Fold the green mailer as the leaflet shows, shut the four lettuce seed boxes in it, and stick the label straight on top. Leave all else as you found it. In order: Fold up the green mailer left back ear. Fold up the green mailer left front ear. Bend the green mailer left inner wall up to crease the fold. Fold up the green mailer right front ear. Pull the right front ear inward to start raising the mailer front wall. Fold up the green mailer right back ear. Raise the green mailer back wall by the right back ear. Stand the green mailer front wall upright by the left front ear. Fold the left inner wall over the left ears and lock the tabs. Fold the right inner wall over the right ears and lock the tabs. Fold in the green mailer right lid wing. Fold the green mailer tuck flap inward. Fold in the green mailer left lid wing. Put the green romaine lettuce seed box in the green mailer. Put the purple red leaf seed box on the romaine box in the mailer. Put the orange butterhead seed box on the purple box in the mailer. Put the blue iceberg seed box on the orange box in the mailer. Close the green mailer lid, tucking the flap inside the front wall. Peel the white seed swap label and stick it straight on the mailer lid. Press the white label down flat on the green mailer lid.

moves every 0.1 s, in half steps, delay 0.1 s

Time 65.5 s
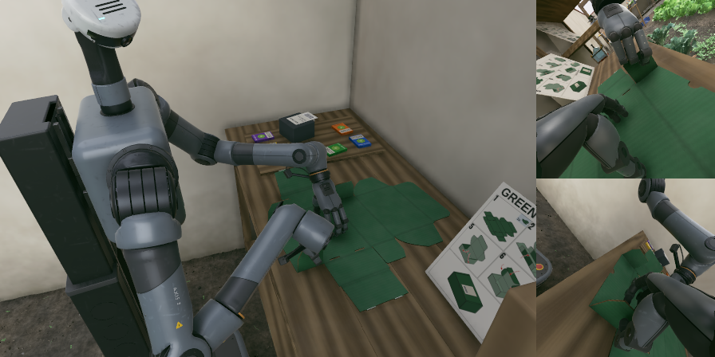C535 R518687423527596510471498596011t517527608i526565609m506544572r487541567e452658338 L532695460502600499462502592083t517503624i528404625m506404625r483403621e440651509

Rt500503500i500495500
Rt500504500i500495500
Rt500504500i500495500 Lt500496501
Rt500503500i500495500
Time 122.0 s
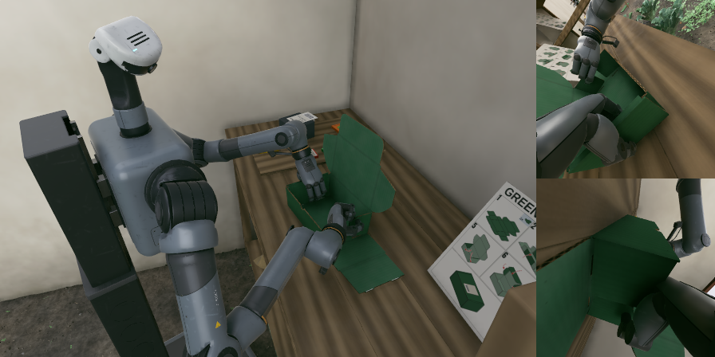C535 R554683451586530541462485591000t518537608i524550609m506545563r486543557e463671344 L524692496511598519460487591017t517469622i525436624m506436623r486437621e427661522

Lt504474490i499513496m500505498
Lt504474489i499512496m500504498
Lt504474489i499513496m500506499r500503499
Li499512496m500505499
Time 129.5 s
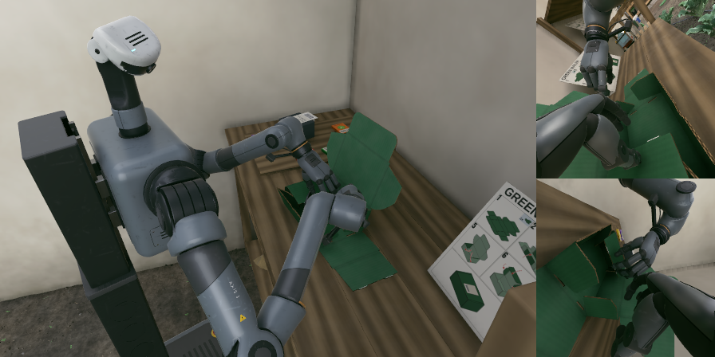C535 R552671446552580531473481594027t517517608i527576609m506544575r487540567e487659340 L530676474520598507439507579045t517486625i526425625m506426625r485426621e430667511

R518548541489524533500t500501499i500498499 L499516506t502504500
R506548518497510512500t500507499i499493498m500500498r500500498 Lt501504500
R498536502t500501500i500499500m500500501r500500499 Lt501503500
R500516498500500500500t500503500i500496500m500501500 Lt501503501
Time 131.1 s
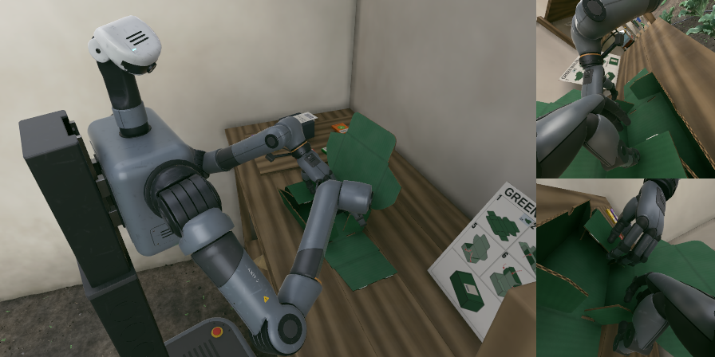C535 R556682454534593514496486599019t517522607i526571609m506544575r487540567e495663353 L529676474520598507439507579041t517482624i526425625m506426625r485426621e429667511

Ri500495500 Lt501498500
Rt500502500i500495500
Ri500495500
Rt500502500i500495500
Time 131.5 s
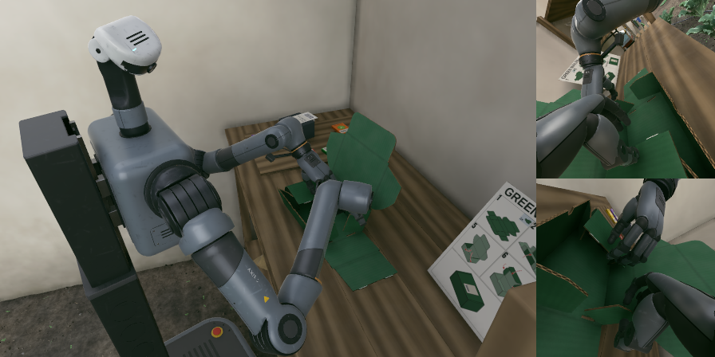C535 R556682454534593514496487599011t518526607i526564609m506544575r487540567e495663353 L529676474520598507439507579039t517481624i526425625m506426625r485426621e429667511

Rt500503500i500495500
Rt500504500i500495500
Ri500495500 Lt500499499
Rt500503500i500495500
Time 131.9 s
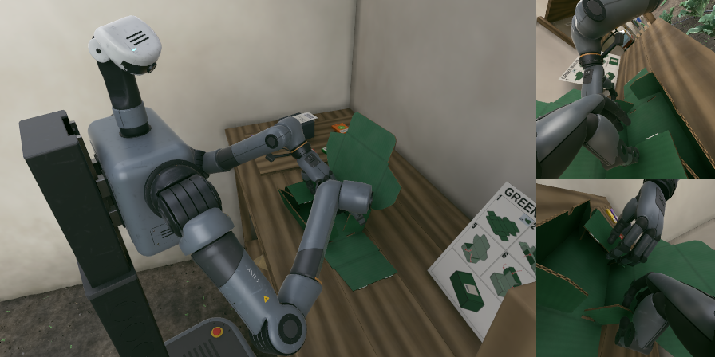C535 R556682454534593514496486599005t518529607i525559609m506544575r487540567e495663353 L529676474520598507439507579039t517481624i526425625m506426625r485426621e429667511

Rt500503500i500495500
Rt500504500i500495500 Lt501500500
Rt500504500
Rt500504500i500498500 Lt501501501
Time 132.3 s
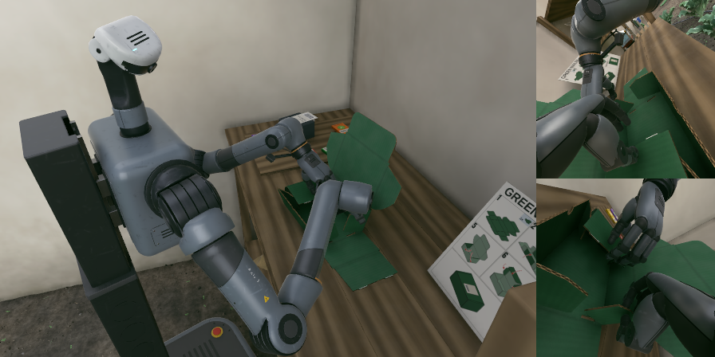C535 R556682454534593514496487599000t518534607i524552609m506544575r487540567e495663353 L529676474520598507439507579038t517480623i526425625m506426625r485426621e429667511

Rt500504500
Rt500502499i500497498 Lt501502501
Rt501505497i500494496m500500497r500500497
Rt501507496i499491494
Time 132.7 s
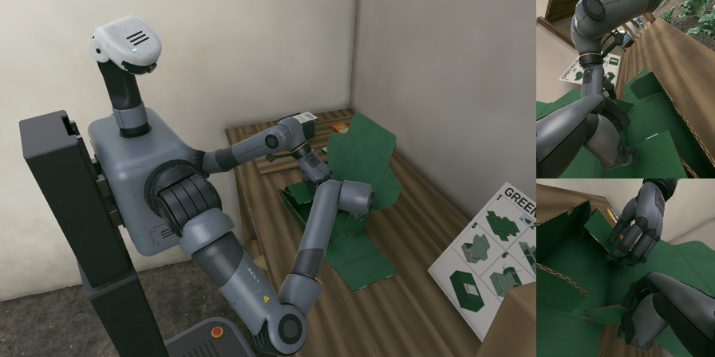C535 R556682454534593514496486599000t517536608i524551609m506544575r487540567e495663353 L529676474520598507439507579038t517480623i526425625m506426625r485426621e429667511

Rm500500497r500500497
R500502500t501508496i499491494m500500497r500500497 Lt501503501
R498508498m500500497r500500497
R496510498m500500497r500500497 L499504510
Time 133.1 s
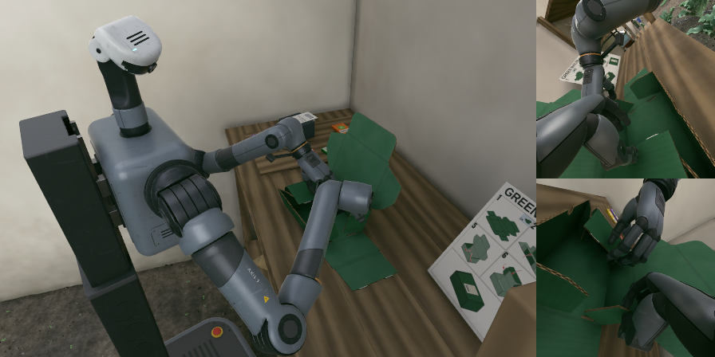C535 R555682454534593515496486599000t517536607i524551609m506544570r487540562e495663353 L529676474520598507439507579038t517480624i526425625m506426625r485426621e429667511

R498510498500500500500m500500497r500500497 L492486525
L485468538
R500508500t503508497m500500497r500501498 L482460544t500505501
L480458544
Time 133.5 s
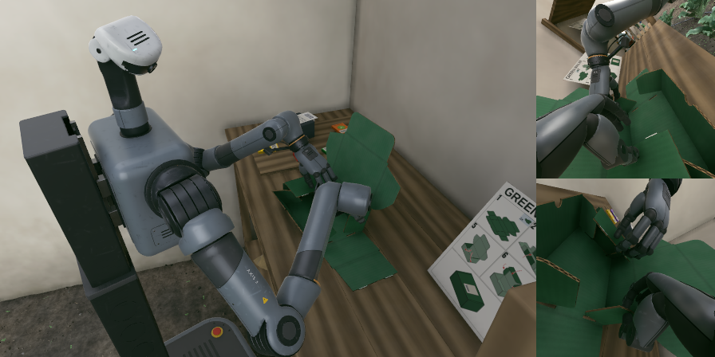C535 R555683454535593515495486599000t516537607i524550609m506544566r487541558e494663353 L527670480520598506439507579041t517483624i526425625m506426625r485426621e428666514

L478460542502502498500t500501500
Rm500501498r500501499 L469462537502504498500t500498499
L461466532504508498500
L454470528504510498500t500498499
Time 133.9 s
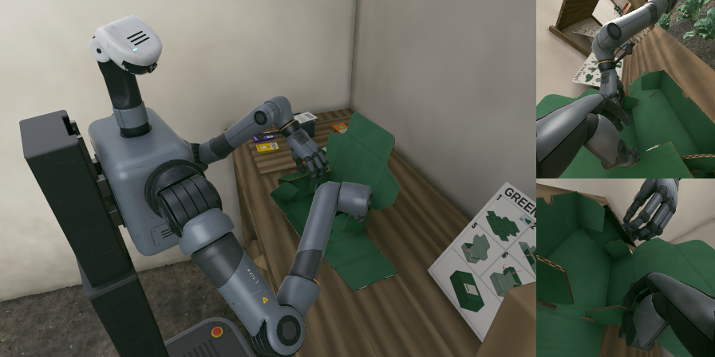C535 R555683454535593515495486599000t516537607i524550609m506545564r487542557e494663353 L520662489522597507442507581041t517482624i526425625m506426625r485426621e424664519

L452474529504508500500
L460478524504508500500
L479488512
hold
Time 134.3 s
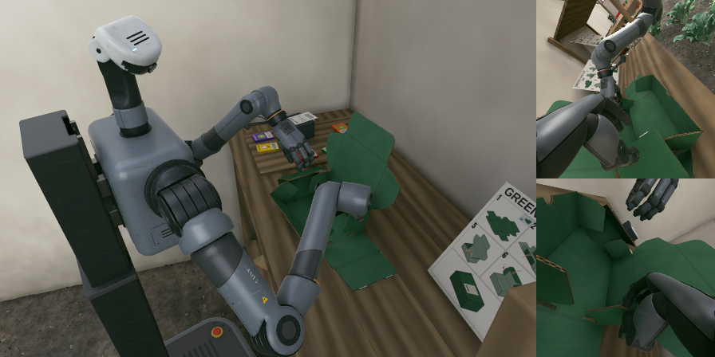C535 R555683454535593515495486599000t516537607i524550609m506545564r487542557e494663353 L512657493524597508447506584040t517481623i526425625m506426625r485426621e420664522

hold
hold
hold
L502500498
hold
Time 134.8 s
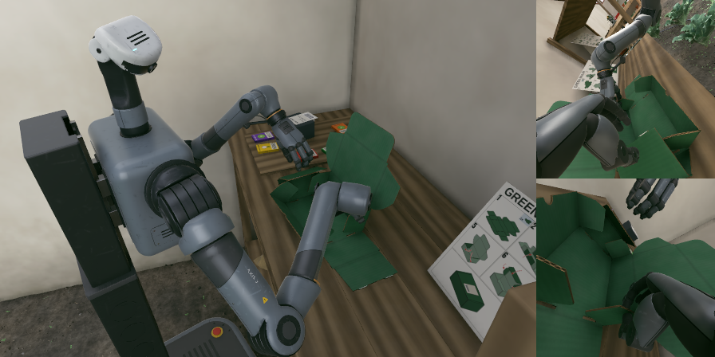C535 R555683454535593515495486599000t516537607i524550609m506545564r487542557e494663353 L512657493523597508446506584040t517481623i526425625m506426625r485426621e420664522

hold
hold
R493512493500498498500 L478514458506508503500e495512488
R485518487502498496500 L456528416513516505500e490518483
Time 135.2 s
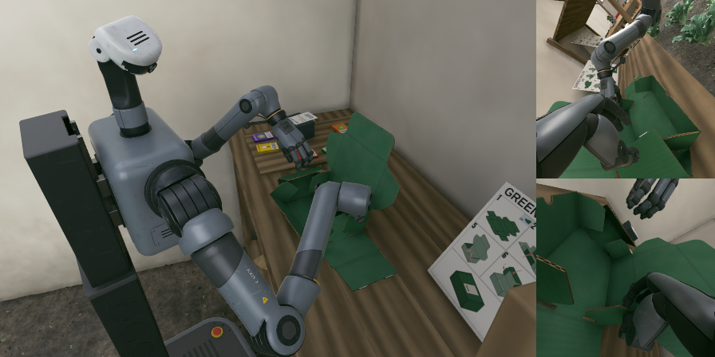C535 R555683454535593515495486599000t516537607i524550609m506545564r487542557e494663353 L512657493523597508446506584040t517481623i526425625m506426625r485426621e420664522

R480522484502500496500 L444532397516518505500e488516483
R483522486502500496500 L446532397516518505500
R489518493 L449534400517520506500
L449538404517520506500
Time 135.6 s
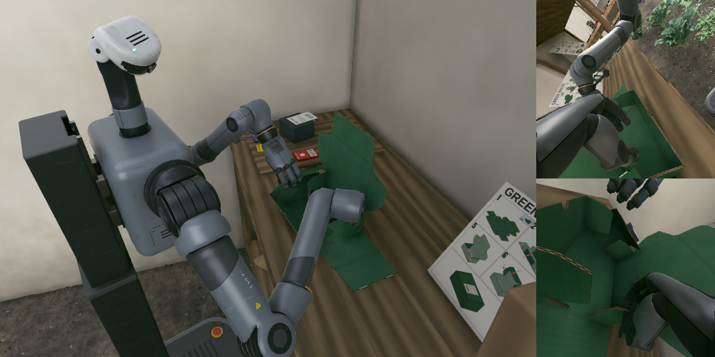C535 R551685452538591517494484598000t516536607i524550608m506545564r487542557e489664349 L500664471522596517459493591040t517481623i526425625m506426625r485426621e419667518

R502510500498500500500 L459556421513516505500
L469576443508510503500
L483584469504506504500
Rt504508497r500501499 L495580490e459514494
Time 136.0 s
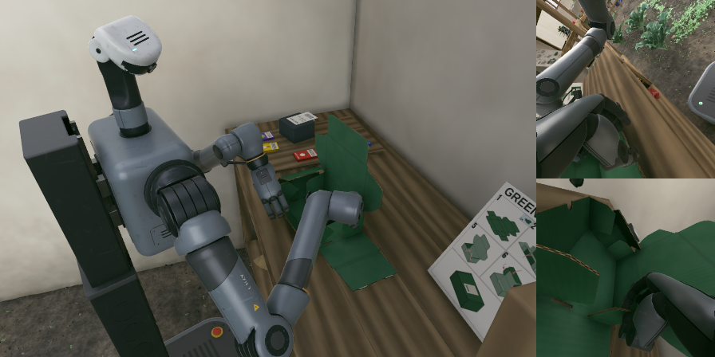C535 R551685452538591517493484599000t516536607i524550608m506545564r487542557e489664349 L491678455521595524469483593040t517481623i526425625m506426625r485426621e416669517

L502566500e463512493
L502550502e474508498
L502528502
hold
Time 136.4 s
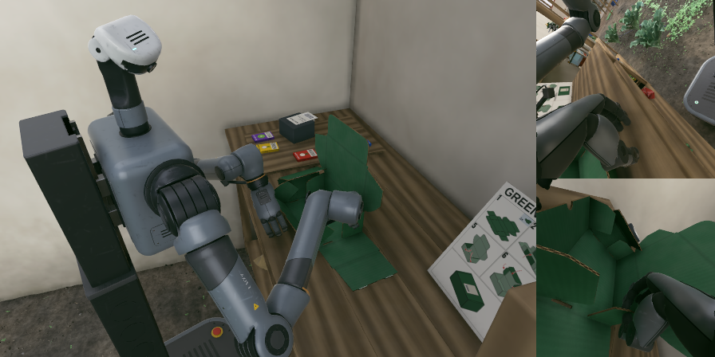C535 R551685452538591517493484599000t516536607i524550608m506545564r486543556e489664349 L491690455520595524469483594040t517481623i526425625m506426625r485426621e410671516

L502500500
hold
L504498502
L515486509
L528476518498502502500
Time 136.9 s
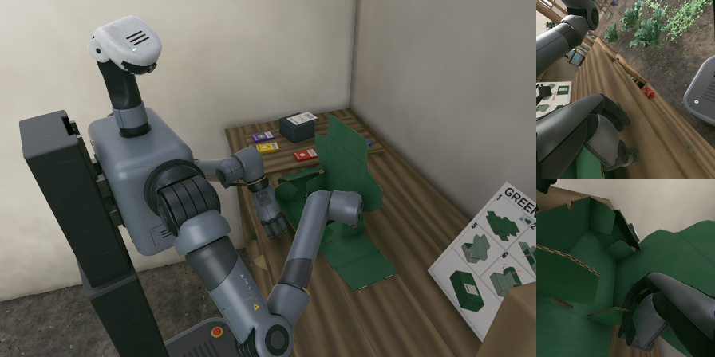C535 R551685452538591517493484599000t516536607i524550608m506545564r486543556e489664349 L492690456521595524469483594040t517481623i526425625m506426625r485426621e411671516

L528476516496502504500
L523482512497500508500
L523484510497498510500r500499500
L525486510495498511500
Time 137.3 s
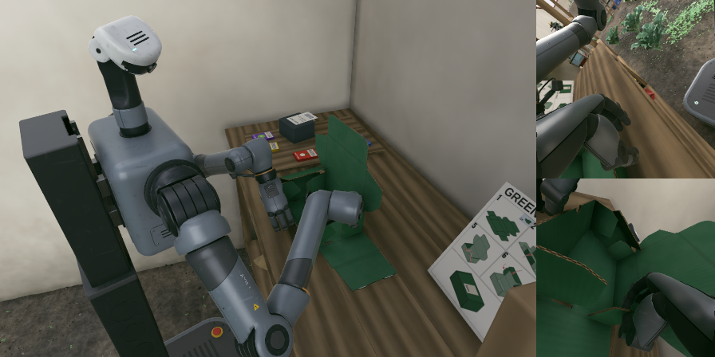C535 R551685452538591517493484599000t516536607i524550608m506545564r486543556e489664349 L497685459516596522471484594040t517481623i526425625m506426625r485425621e418669517

Rt504509496 L527488510495500511500
L527488510495500511500
L523492510497500510500
L519494508497500508500
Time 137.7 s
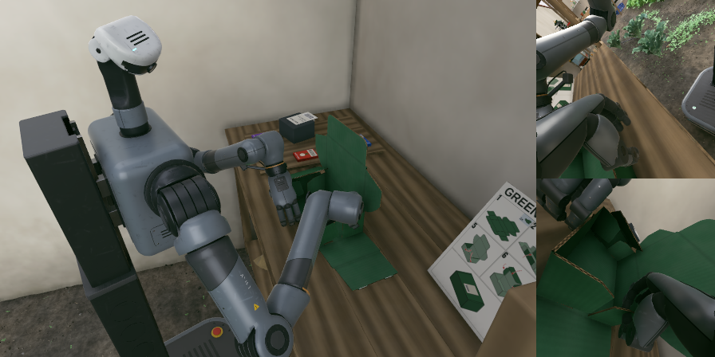C535 R551685452538591517494484599000t517536607i524550608m506545564r486543556e489664349 L501683460509598518472485595039t517481623i526425625m506426625r485425621e423667516

L515496507497500506500
L513500505498498504500
L508500503
hold
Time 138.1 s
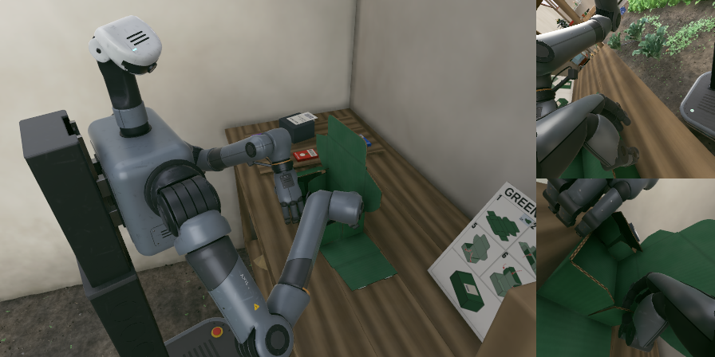C535 R551685452538591517494484599000t517536607i524550608m506545564r486543556e489664349 L504682461505598517473485595039t517481623i526425625m506426625r485425621e426666516

L502502502500500502500
L502502500
hold
R502508498500500498500 L502500500500500500500
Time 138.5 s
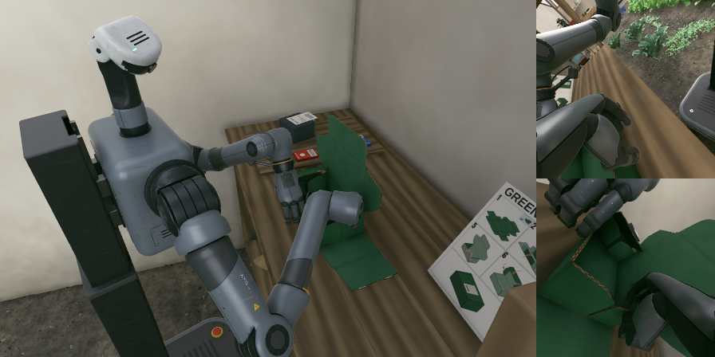C535 R551685452538591517494484599000t517536607i524550608m506545564r486543556e489664349 L504682461504598517473485595039t517481623i526425625m506426625r485425621e427665516

R502506498503500486500 L505502506500502498500
R502506498507500471500 L507502509500504498500
R500506498509498465500 L507500507500504500500
R500506498509494463500 L504500504500502502500
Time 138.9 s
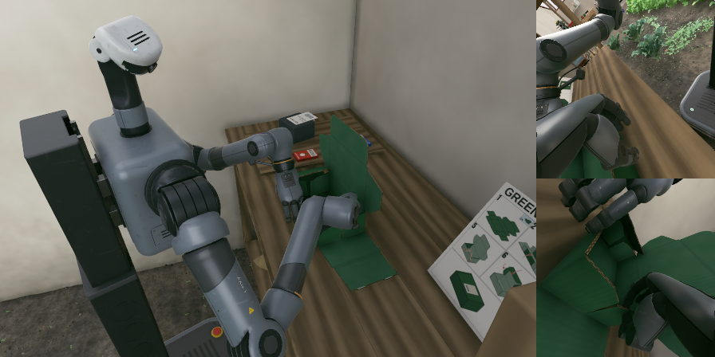C535 R551685452553582522490481598000t517537607i524550609m506545564r486543556e482666346 L505682463506598516475485596039t517481623i526425625m506426625r485425621e427665517

R500504500506494461500 L504500502
R500504498506494459500
R500504498506494461500
R500504500507494463500
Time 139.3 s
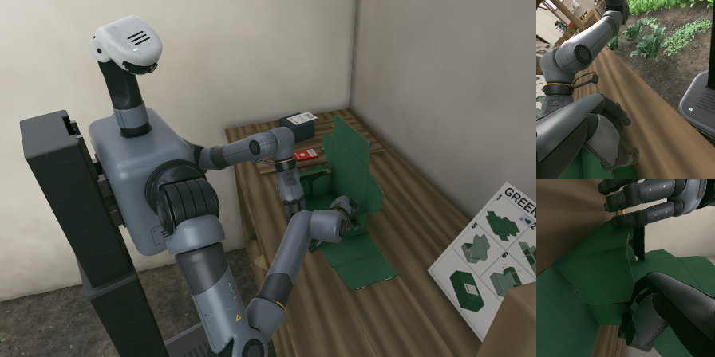C535 R552685452572563529479480596000t517537607i524550609m506545564r486543556e474668344 L505682463505598516476485596039t517481623i526425625m506426625r485425621e427665517

R500502500505494463500
R500502500505496463500
R500504500505496465500
R498502500503496470500
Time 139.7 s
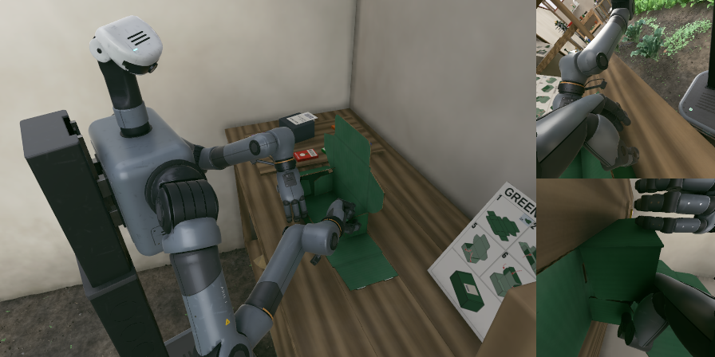C535 R552684453585541534470482594000t518536607i524550608m506545564r486543556e467669344 L505682463505598516476485596039t517481623i526425625m506426625r485425621e427665517

R498504498502498476500
R498508498502500482500
R498512498501500488500
hold
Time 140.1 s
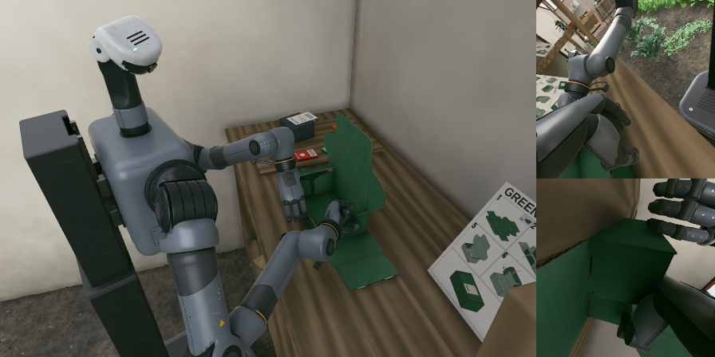C535 R552682453588531536468485593000t518536607i524550608m506545564r486543556e465670344 L505682463505598516475485596039t517481623i526425625m506426625r485425621e427665517

hold
L497454516494494499500t499506500i501495500m500494500r500495500
L496410539486488495500i501494500m500493500r499494500e495496511
L506400566479482490500t500505500e489496513
